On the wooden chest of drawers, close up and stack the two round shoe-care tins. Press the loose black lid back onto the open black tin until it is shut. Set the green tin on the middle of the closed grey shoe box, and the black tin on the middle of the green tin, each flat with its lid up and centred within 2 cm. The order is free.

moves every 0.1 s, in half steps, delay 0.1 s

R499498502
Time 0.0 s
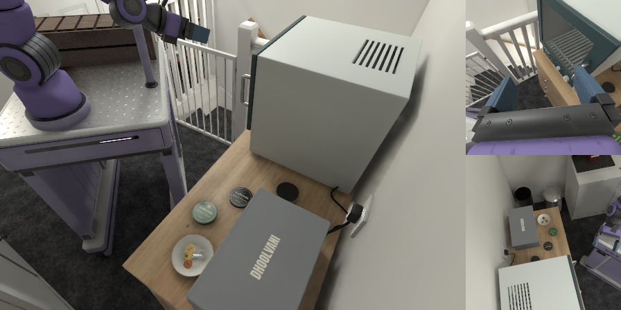C547 R474575440579543543553486416094e368472423

R499508489500502500500
R501522472500506500500
R502538452502510501500
R504554432502514504500
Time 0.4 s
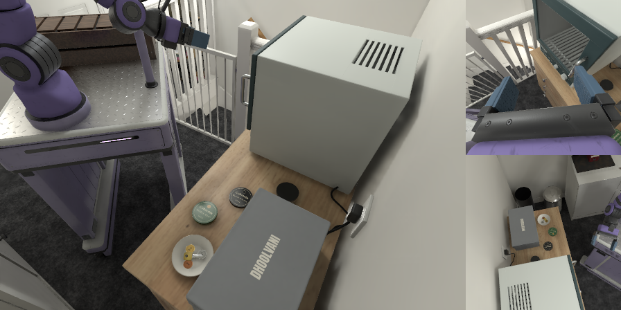C547 R474578435581543541551486415094e371473423

R504562419502516504500
R503564415503520505500
R501566413503522505500
R503564415503524505500
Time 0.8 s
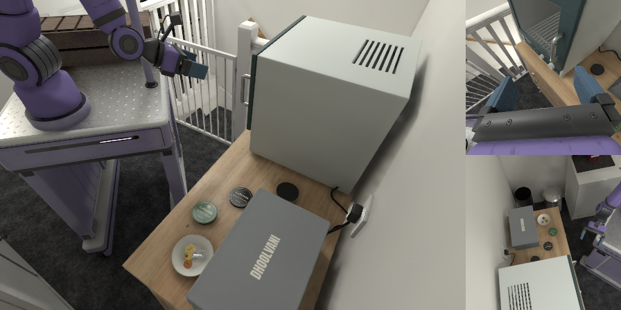C547 R475592417584545531539490408094e385476419

R503564415503524505500
R503564415503524505500e576536473
R503566415503526505500
R503564415503526505500
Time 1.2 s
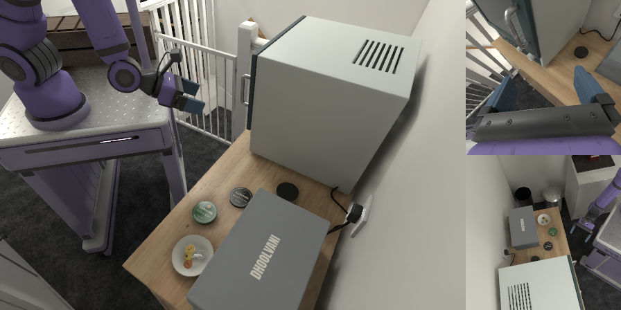C547 R475607397586548517522494403094e402483412

R503564415502526507500
R501564416502526507500
R501564413503526505500
R501564413503524505500
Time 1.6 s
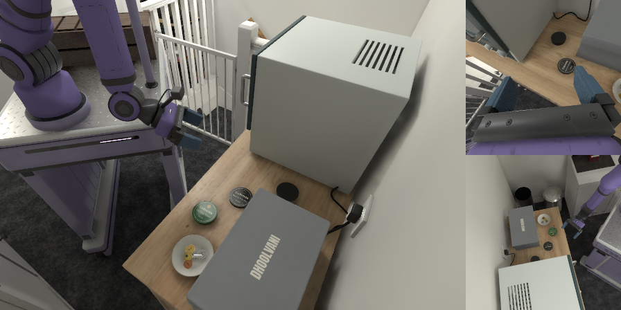C547 R476621378585552501503497400094e416494404

R500564415503522505500
R501562416502522504500e550558461
R500562418502520504500e547560461
R500560421502518504500
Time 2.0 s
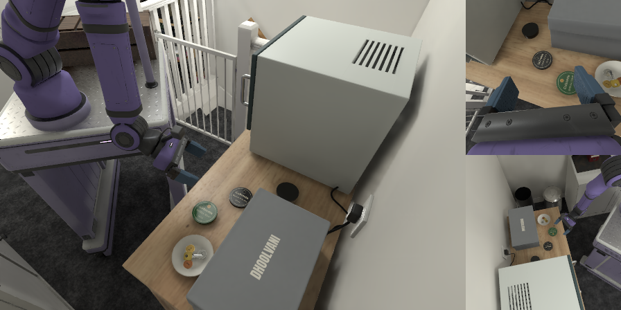C547 R476636359583555488486499401094e428506394

R500550433502514504500
R499536452500510503500
R498520472500506500500
R499506492
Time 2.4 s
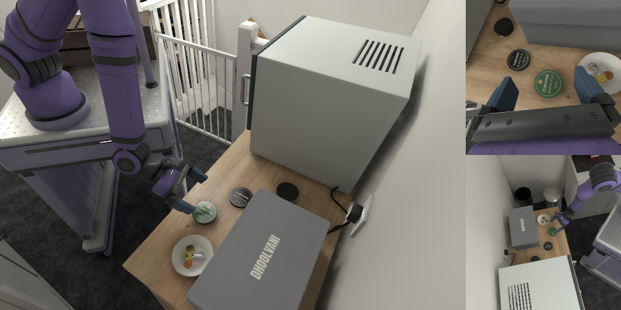C547 R476647345580557481477500403094e435517385

hold
hold
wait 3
R497494503
hold
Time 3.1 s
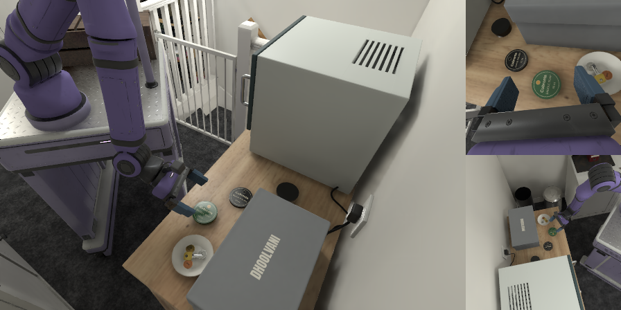C547 R476647345580557481476500403094e435518384

hold
R502502501
R511514502
R523528501
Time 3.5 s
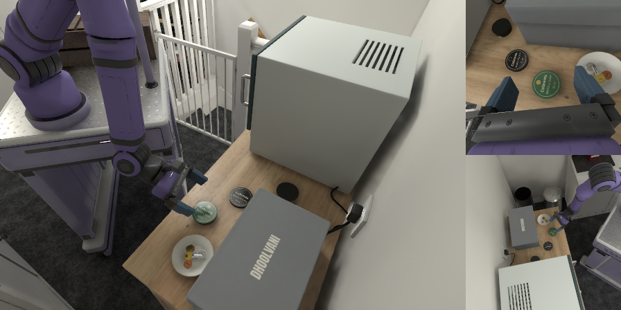C547 R476647345580557481476500403094e435518384

R524546500
R521560500
R513558501
R504548501e528548495
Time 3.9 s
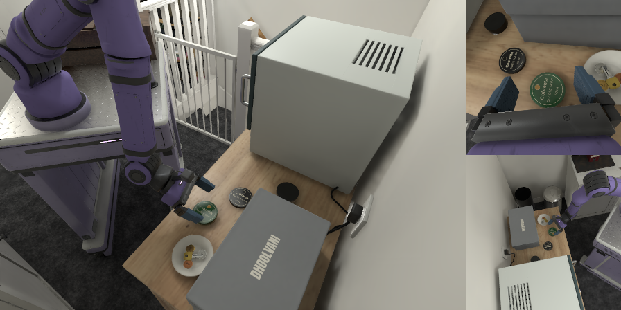C547 R482657345580557481476500403094e441527382

R499534502
R497524503
R499512502
hold
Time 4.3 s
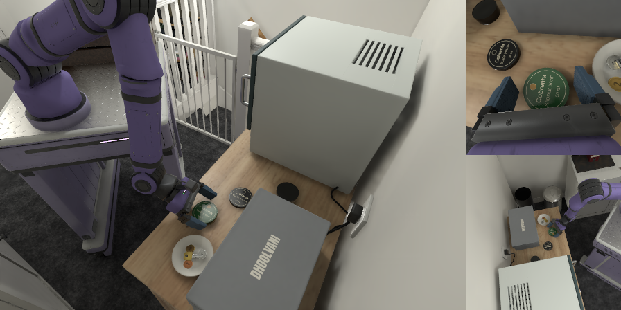C547 R482666345580557481476500403094e446536381

hold
hold
R499498502500500500460
R499498502500500500460
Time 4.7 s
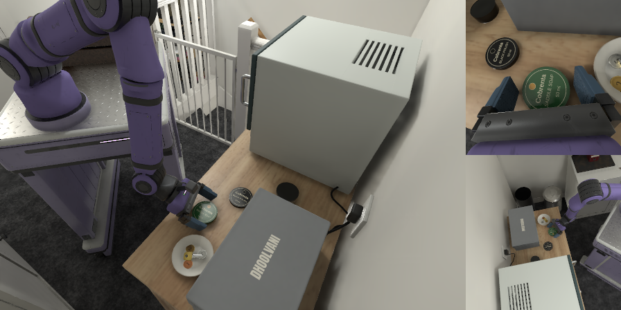C547 R482666345580557481476500403092e446536381

R499496502500500500460
R499496502500500500490
R499486502500500500490
R499468502500500500490
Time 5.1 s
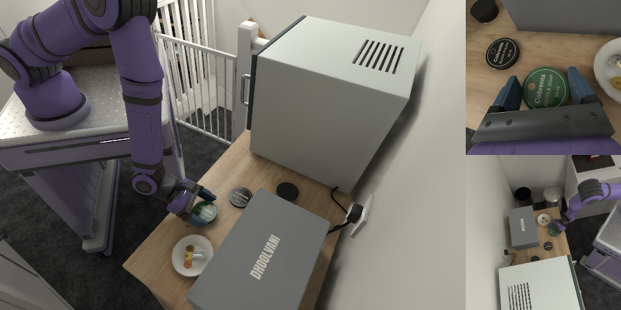C547 R482666345580557481476500403076e446536381

R498444499500502500500
R501422493500506500500
R507408482500508500500
R515406473500508500500e456428523
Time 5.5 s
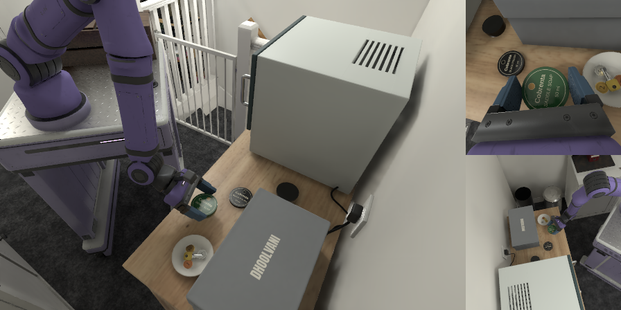C547 R483653343579557478473500404076e440526383

R523412462500508500500
R532422451500510500500
R540432439498512499500
R547446437498510499500
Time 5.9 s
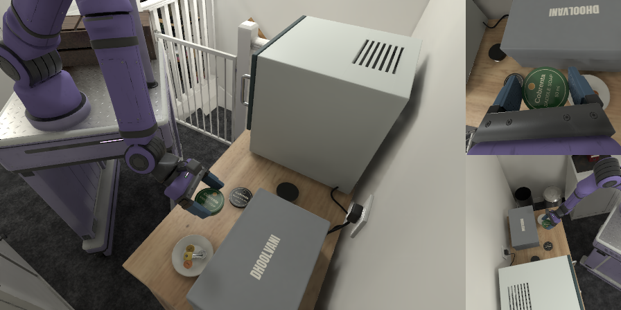C547 R489635333577557473467500406076e431512387

R553460432500510500500
R559472429500512500500
R562484432498510499500
R564496436498508499500
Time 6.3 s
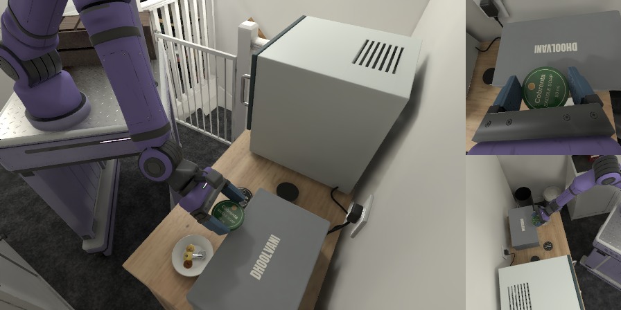C547 R502627318575557467459500409076e429511383

R554500447500506500500
R540502463500504500500
R523500480
R510498495498502499500
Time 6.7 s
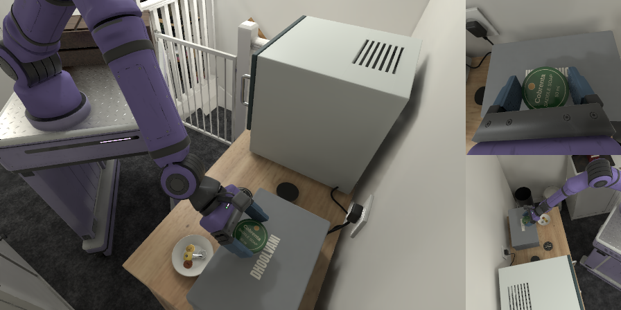C547 R512628307573557464456500410076e432518377

hold
R497498503500500500500
hold
hold
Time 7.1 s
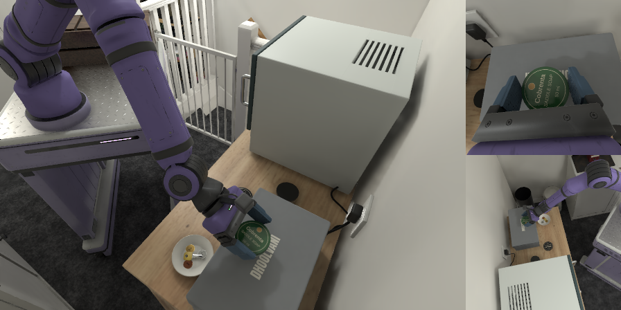C547 R513628307573557463455500411076e433519377

hold
hold
R517500493
R534506482
R537516479
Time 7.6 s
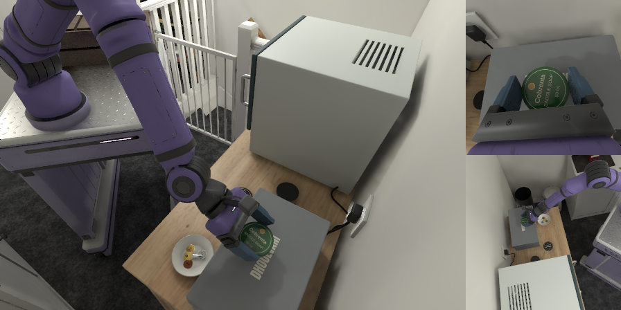C547 R516629305573557463455500411076e433520377

R533520481
R520524489
R508522497
R500518500
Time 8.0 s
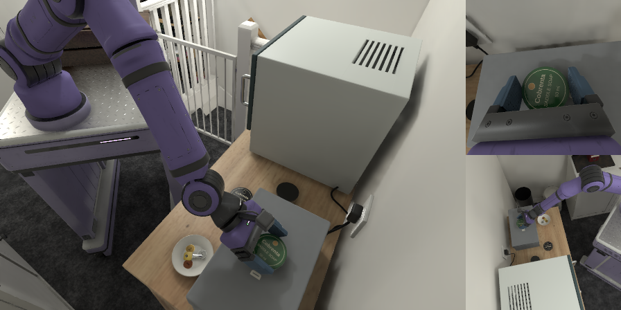C547 R522634302573557463455500411076e436528373

R499514502
hold
hold
hold
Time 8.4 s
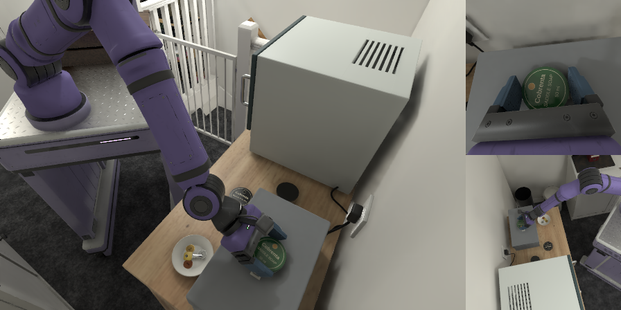C547 R522637302573557463455500411076e438530373

hold
R499498502500500500518
hold
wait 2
R496494502
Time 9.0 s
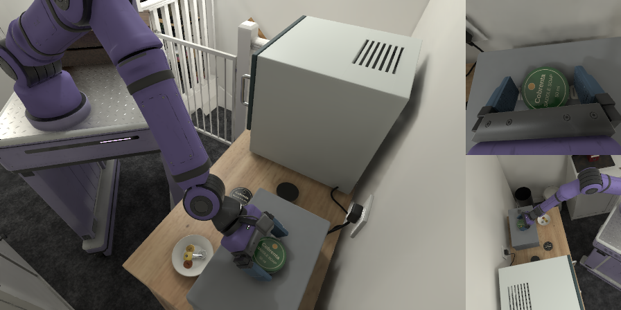C547 R522637302573557463455500411094e438530372

R489478506
R478462516
R464454538500496500500
R454456558500490500500
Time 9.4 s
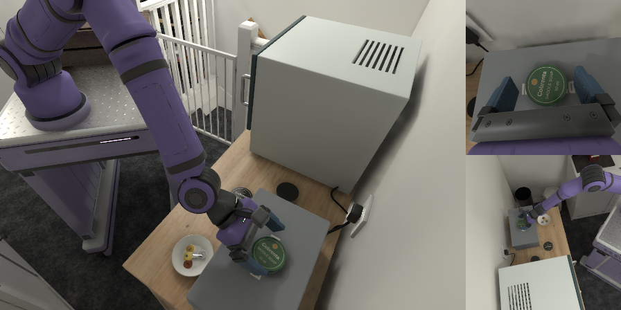C547 R519632304574557464456500410094e436526374

R453472578500486500500
R455492591500484500500
R459510596498482499500
R461522596498480499500
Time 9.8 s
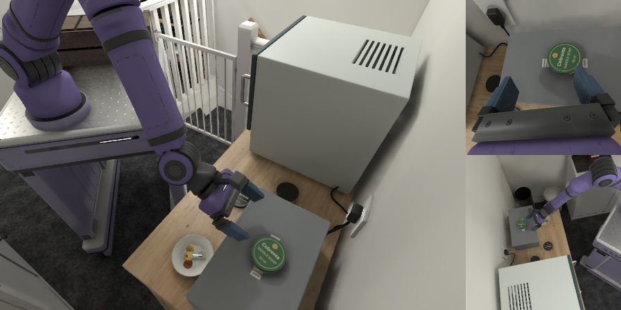C547 R509627321577557471465500406094e431515381

R468534594500480500500
R474544591500480500500
R482554588500480500500
R490562584501482498500
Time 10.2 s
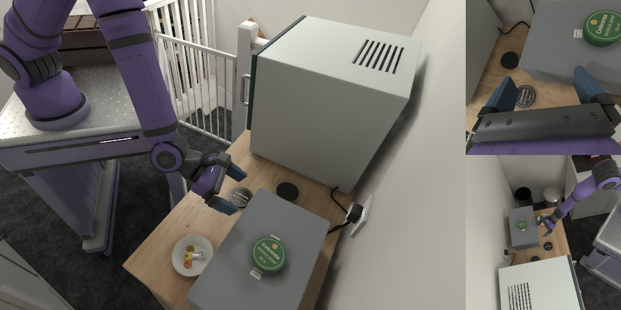C547 R503636341581556483480500402094e432513387

R496564578501484498500e542542518
R499558571500486500500
R503542558500490500500
R501528541500494500500
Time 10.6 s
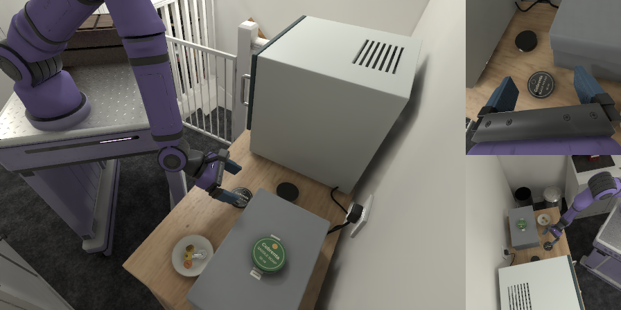C547 R502649358582556493491500400094e441522391

R499512520
R499502507
hold
hold
R517516499
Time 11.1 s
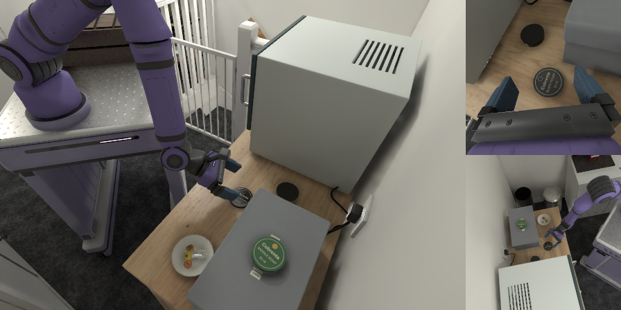C547 R503652362583556494493500400094e443524392

R532536496
R528550498
R520554499
R508548499
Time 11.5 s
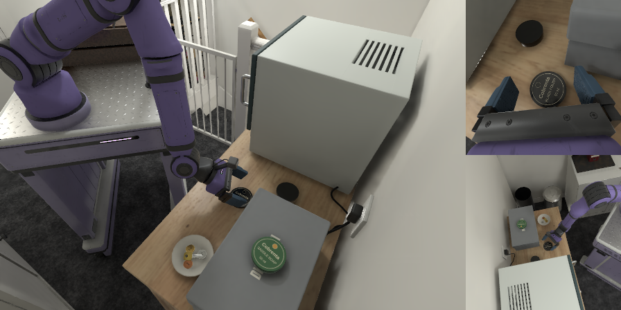C547 R508661361583556494493500400094e447532391

R502534501
R499516502
hold
hold
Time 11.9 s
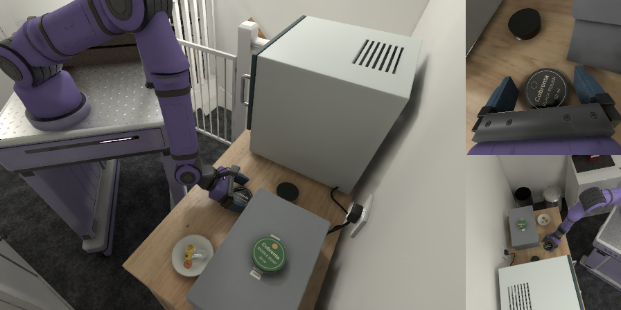C547 R509668361583556494493500400094e451539390

R497498500500500500460
R497498500500500500460
R499496502500500500460
R499496502498500499490
R499494502498500499490
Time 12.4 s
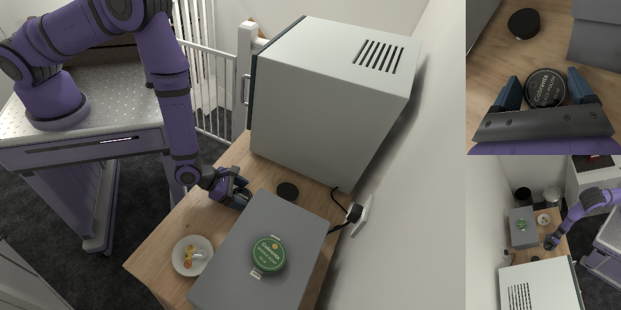C547 R509667361583556494493500400075e451539390

R500480503500500500490
R503464508
R519454524
R540454540e494468543
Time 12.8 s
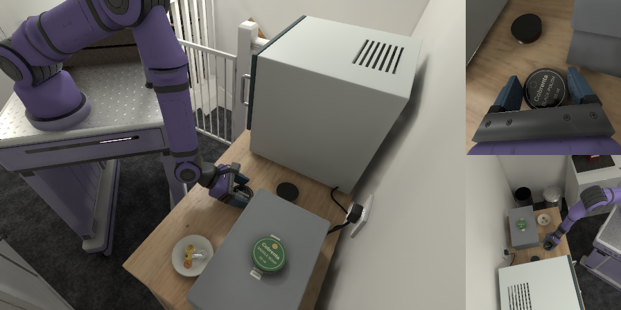C547 R510664361583556494493500400075e450536391

R562468541500502500500
R574486530
R579498510
R575500493500502500500
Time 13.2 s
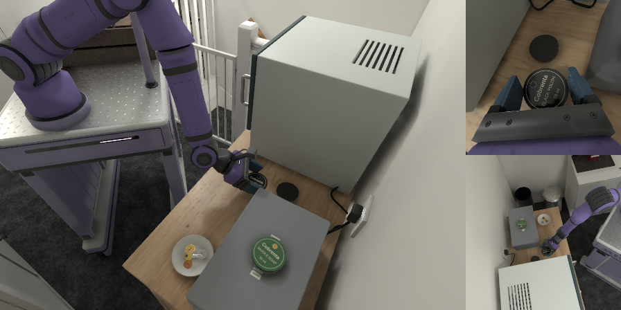C547 R523657368582556493492500400075e450533398

R558500485
R536498486
R515498492
hold
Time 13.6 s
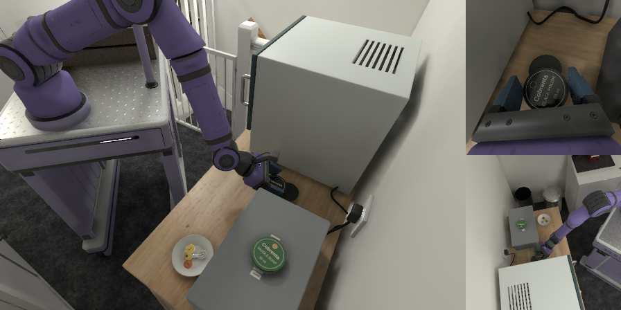C547 R536658366582556493491500400075e452538397

hold
R497496503
hold
hold
R511502499498500490500
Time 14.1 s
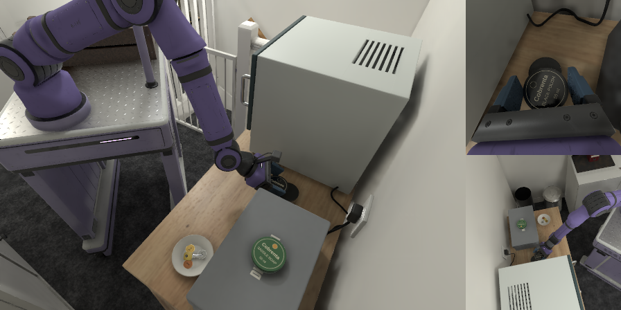C547 R536658366582556493491500400075e453538397

R527506500497500482500
R531512501499500480500
R530514499499500480500
R521514500499500486500
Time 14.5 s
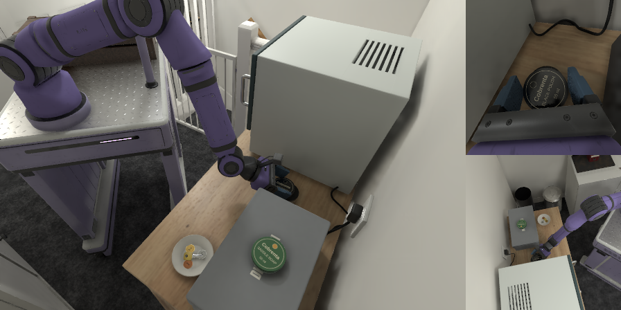C547 R542660365588546492491500400075e455544397

R514508499
R511502499
R509502502500500503500
R507502501501500508500
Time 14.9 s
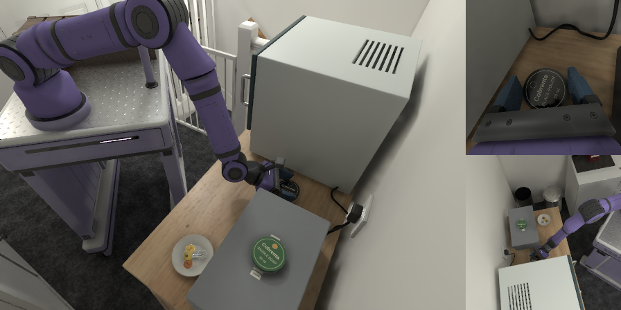C547 R546663365590542492491500400075e457550397

R507502501501500514500
R506506500501500520500
R504508501501500520500
R502508501501500511500
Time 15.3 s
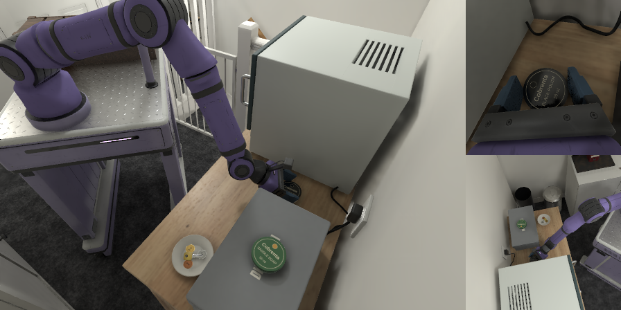C547 R548664365585553492491500400075e457549396

R499512502500500506500
R497516500
R497520500
hold
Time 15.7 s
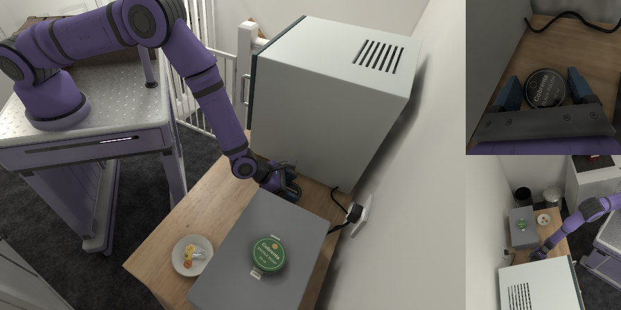C547 R548665365583555493491500400075e457549395

hold
R499520502
hold
R499518502
R499506502
R499494502
R497476500
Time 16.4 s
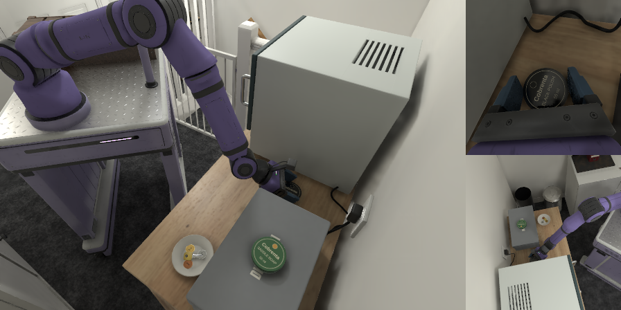C547 R548665365583556493491500400075e457549395

R497452500
R494424498498504499500
R491404492500508500500
R485394481500512500500
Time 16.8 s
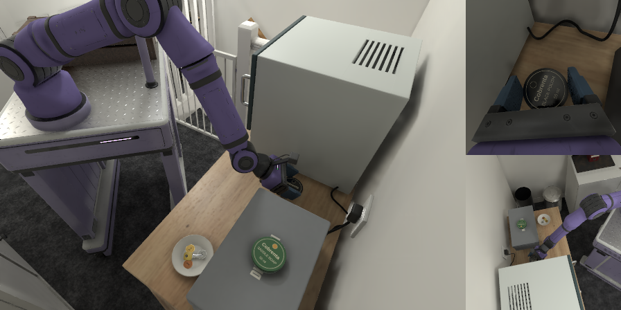C547 R548656364582556492490500401075e454541396

R477396469500512500500
R466408454500514500500
R457422436500516500500
R451442425500514500500
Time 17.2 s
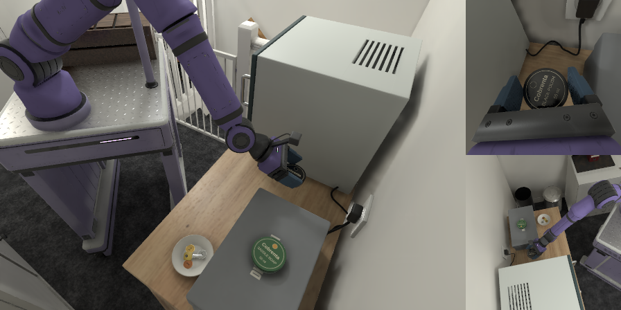C547 R543634357581556484480500402075e445524397

R446458416500514500500
R443472408498516499500
R444482406498516499500
R442488405500516500500
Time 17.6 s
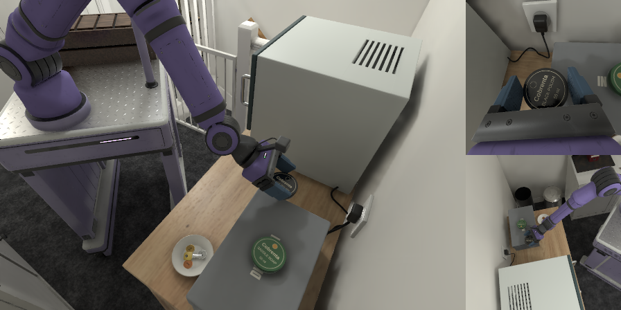C547 R532625339579556475469500405075e437517391

R441490406500514500500
R440492411500512500500
R443496416500510500500
R456498435500508500500
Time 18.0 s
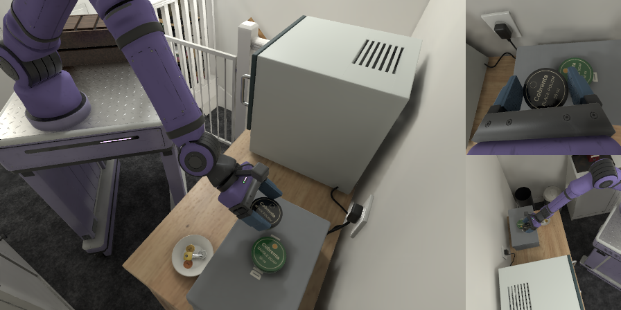C547 R519623318576556466459500409075e431515381

R469500457500506500500
R481498479
hold
hold
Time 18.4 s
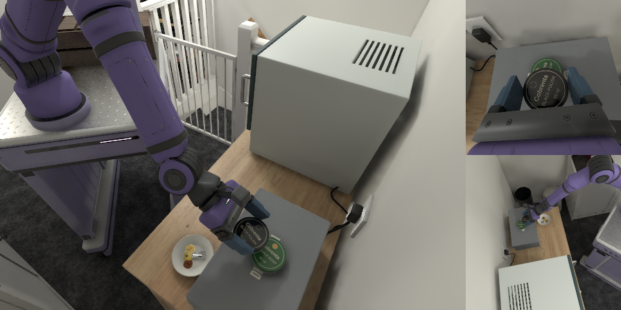C547 R512624307574556463455500411075e428515375

hold
R499498502
R508498497
R526500488
R538504480
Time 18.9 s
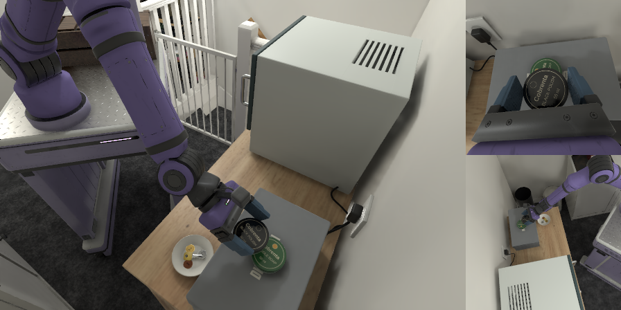C547 R512624307574556463455500411075e428516375

R540508479
R533514484
R518518492
R505518497
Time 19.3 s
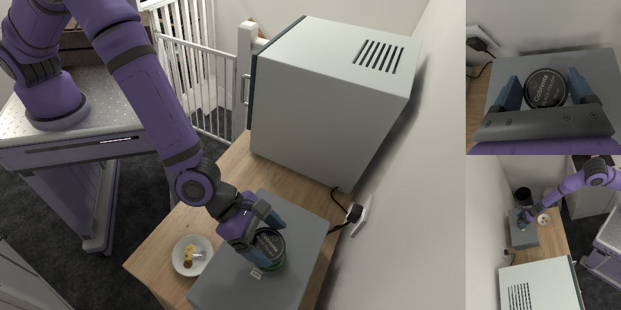C547 R521626302574556463455500411075e431522371

R502516501
R499510502
hold
hold
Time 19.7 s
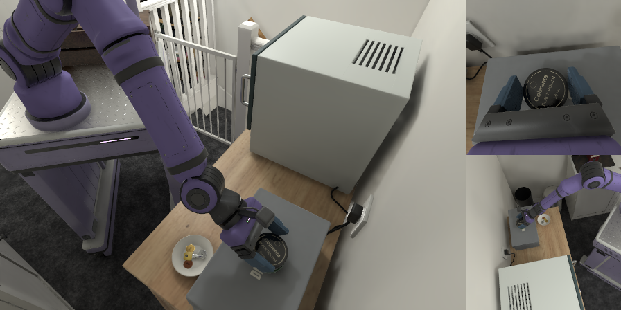C547 R522630301574556463455500411075e433525370

R500498503500500500519
hold
hold
hold
